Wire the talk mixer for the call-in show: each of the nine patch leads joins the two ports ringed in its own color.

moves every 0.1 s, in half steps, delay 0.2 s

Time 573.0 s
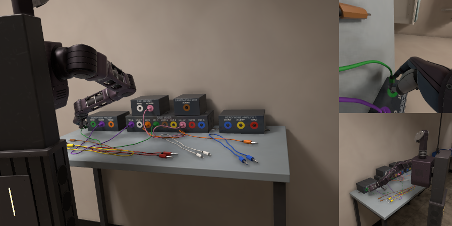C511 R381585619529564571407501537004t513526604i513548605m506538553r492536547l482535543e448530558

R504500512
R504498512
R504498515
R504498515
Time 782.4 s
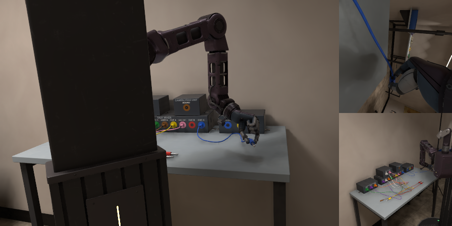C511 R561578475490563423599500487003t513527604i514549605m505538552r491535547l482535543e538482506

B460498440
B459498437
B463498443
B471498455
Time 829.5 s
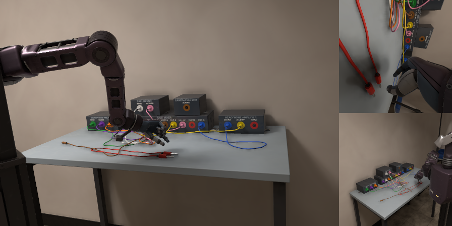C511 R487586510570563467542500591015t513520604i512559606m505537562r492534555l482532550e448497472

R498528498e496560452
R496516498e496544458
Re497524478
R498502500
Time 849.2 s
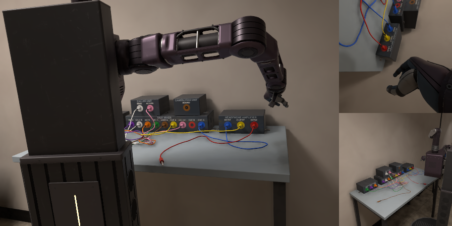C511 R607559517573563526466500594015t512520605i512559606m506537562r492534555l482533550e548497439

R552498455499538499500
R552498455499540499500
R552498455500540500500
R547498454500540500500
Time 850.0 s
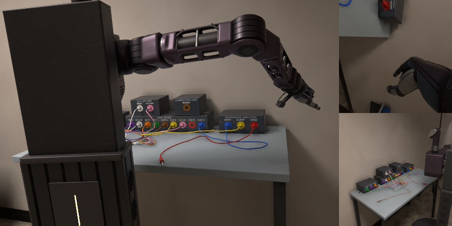C511 R624559497577563487517500598015t512520605i512559606m506537562r492534555l482533550e548496438

R469498439500538500500
R467498438500538500500e483504468
R469498439500538500500
R469498439500538500500
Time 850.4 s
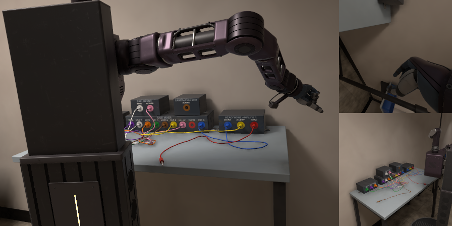C511 R619558483570563466544500590015t512520605i512559606m506537562r492534555l482533550e544495431

R467498438499540499500
R469498439499540499500
R469498439499538501500
R470500438499538501500
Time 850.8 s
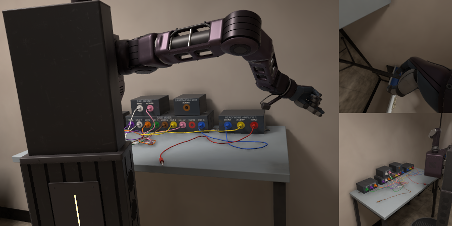C511 R613558470558563448567499574016t512520605i512559606m506537562r492534555l482533550e541495426

R471502439500538500500
R472508442500540500500
R475520447500540500500
R478536456499540501500
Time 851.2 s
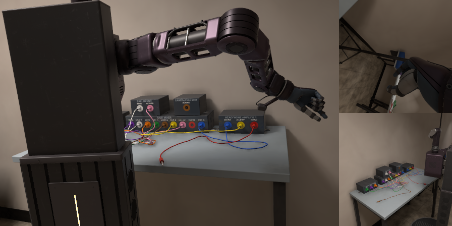C511 R606559456542563435584500554016t512520605i512559606m506537562r492534555l482533550e539494423

R483550463499538501500e526508534
R486556465500538500500e537498555
R487558467499538499500e538498562
R487554469500536500500e534502561
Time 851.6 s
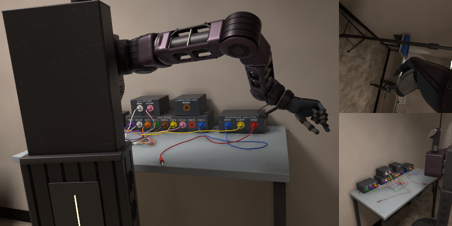C511 R602568447522563426596500529016t512520605i512559606m506537562r492534555l482533550e543495429

R489542476500528500500e525506547
R491526483500518500500e517506535
R494512492
hold
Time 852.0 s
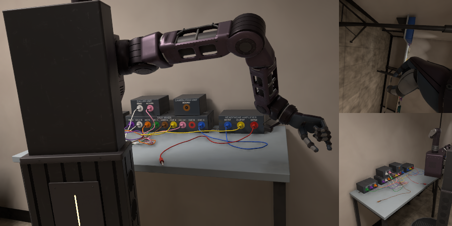C511 R600578441507563423600500509016t512520605i512559606m506537562r492534555l482533550e548496438

hold
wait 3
R499498504
hold
hold
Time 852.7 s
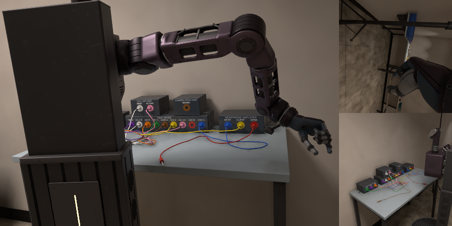C511 R600578441506563423600500508016t512520605i512559606m506537562r492534555l482533550e548496439

hold
B500502501
B501508503
B501517505
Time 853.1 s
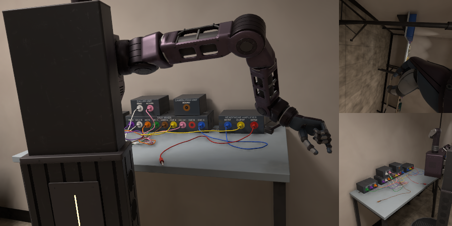C511 R600578441507563423600500508016t512520605i512559606m506537562r492534555l482533550e548496439

B502527508
B502536512
B503544515
B503550516
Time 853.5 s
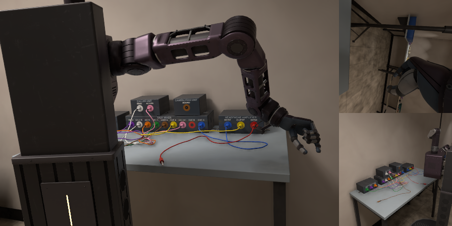C511 R589578447508563423599500511016t512520605i512559606m506537562r492534555l482533550e538496443

B504556518
B504561520
B504566521
B503569522
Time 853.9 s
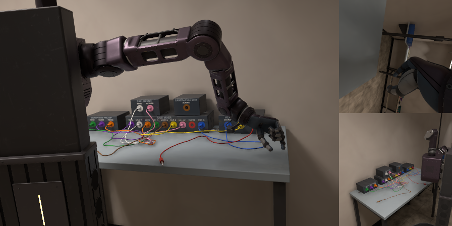C511 R566578459512563423599500516016t512520605i512559606m506537562r492534555l482533550e515496452

B503570523
B504570523
B504569523
B504567522
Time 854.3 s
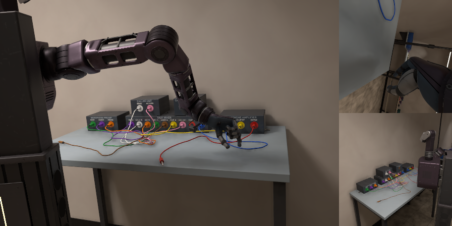C511 R536578472518563424597500523016t512520605i512559606m506537562r492534555l482533550e486496462

B504564521
B504560519
B503553517
B503547515
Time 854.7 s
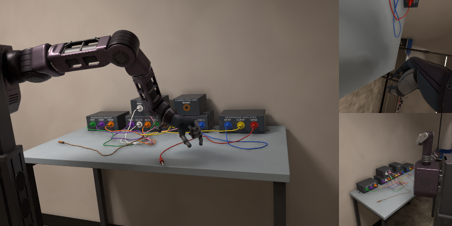C511 R507578483523563426596500529016t512520605i512559606m506537562r492534555l482533550e458496469

B502540513
B502532511
B502524508
B501514504
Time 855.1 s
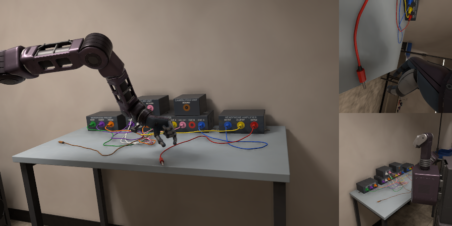C511 R488578488526563427595500533016t512520605i512559606m506537562r492534555l482533550e439496473

hold
hold
hold
hold
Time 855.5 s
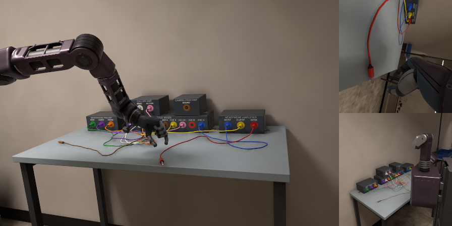C511 R485578489526563427594500533016t512520605i512559606m506537562r492534555l482533550e436496474

hold
hold
hold
R498500501
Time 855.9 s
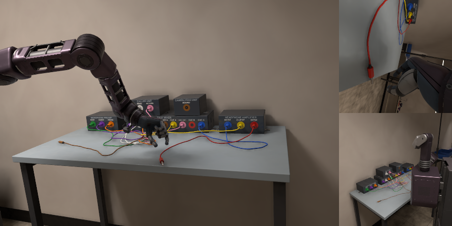C511 R485578489526563427594500533016t512520605i512559606m506537562r492534555l482533550e436496473

R496506505500506500500
R495512508500512500500e506510534
R494524513500520500500e507516555
R494536516500526500500e506524572
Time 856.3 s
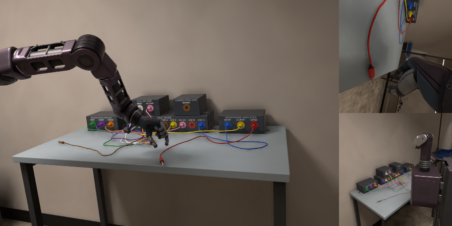C511 R484579489523563426596500529016t512520605i512559606m506537562r492534555l482533550e436497476

R493544514500522500500e504530572
R495544510500514500500e498528563
R496540505500506500500e499526550
R496534501
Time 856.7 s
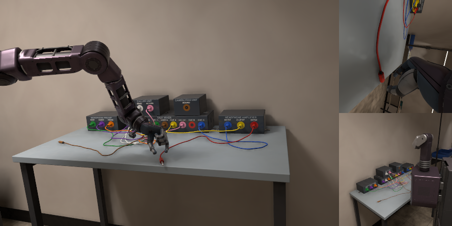C511 R483588492512563423599500515016t512520605i512559606m506537562r492534555l482533550e437502489

R496522501
R498512501500500500500
hold
R497502499
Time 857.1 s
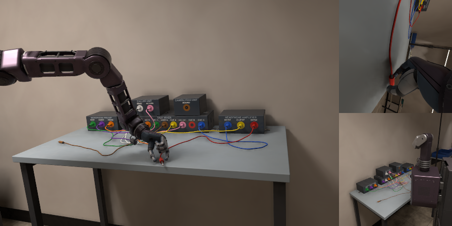C511 R483593492511563423599500514016t512520605i512559606m506537562r492534555l482533550e437505495

hold
Rt500506500i500493500
R498498501
Rt500506500i501493500
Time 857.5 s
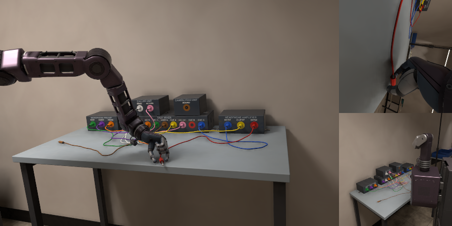C511 R483594492511563423599500514014t512521605i512558606m506537562r492534555l482533550e437505495

Rt500505500i501494500
Rt500505500
Rt501508498i501490497
Rt502516494i503482493m500500497r500500497l500501498
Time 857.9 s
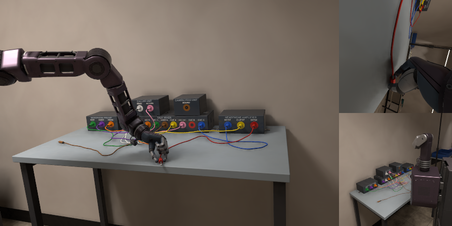C511 R483594492511563423599500514005t512526605i513551606m506537562r492534555l482533550e437505495

Rt502517493i503482492l501500498
R498496501t501514495i502487494l501500498
R498490501t502515494i503486494m500500497r500500498l501500498
R497480499t503521492i504481492r500500498
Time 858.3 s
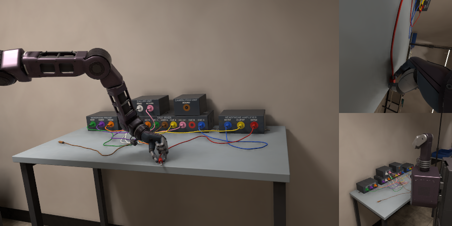C511 R483593492511563423599500514003t512527604i513549605m506537559r492534553l483533547e437505495

R497466499t503522491i504479490m500500497r500500498l500500498
R498460501t503523491i505478490m500500497r500500498l500500498
R498464501r500500498
R497476499m500500498r500500498l500501498
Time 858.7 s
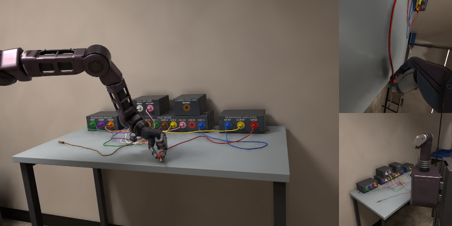C511 R483588492511563423599500514003t513528604i513549605m506537556r492534550l482533545e437501490

hold
Rt503523490m500501498r500501498
hold
R498498501
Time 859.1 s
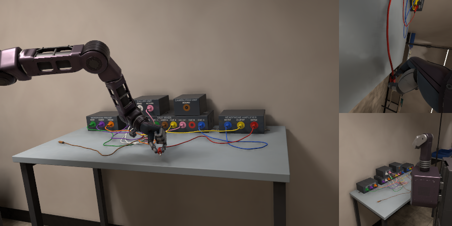C511 R483585492511563423599500514003t513528604i513549605m506537554r492534548l482534543e437500488

R498496501
R498488501
R498474501t503522491i505477489r499501499l500501500
R497450499e498468482
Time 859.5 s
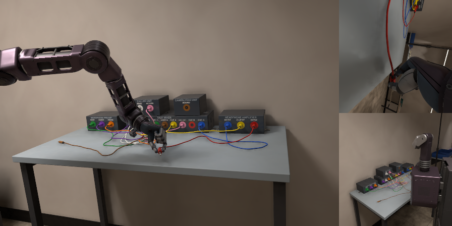C511 R483584492511563423599500514003t513528604i513549605m506538553r492535547l482534543e437499488

R497428499e495448477
R497416499e492442477
R498414501e489440479
R498434501e490454488
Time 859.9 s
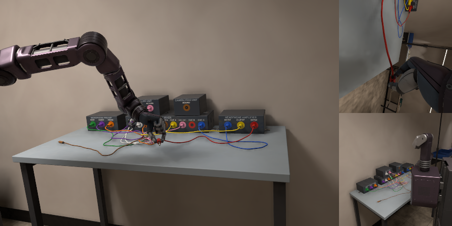C511 R483569492511563423599500514003t513528604i513549605m506538553r491535547l482535543e436490483

R498462501e493472497
R498490501e498490508
R498504501e502500513
R497508502
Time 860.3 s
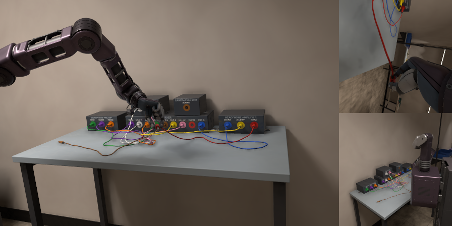C511 R483562492511563423599500514003t513528604i513549605m506538553r491535547l482535543e434483481

hold
hold
hold
B500498499
B502491495
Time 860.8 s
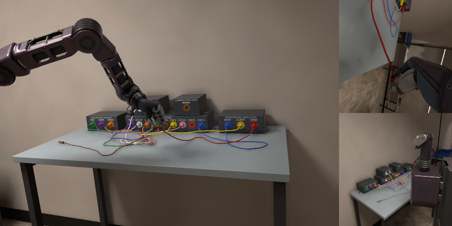C511 R483564492511563423599500514003t513528604i513549605m506538553r491535547l482535543e435483482

B503481489
B505471483
B506462478
B507455474
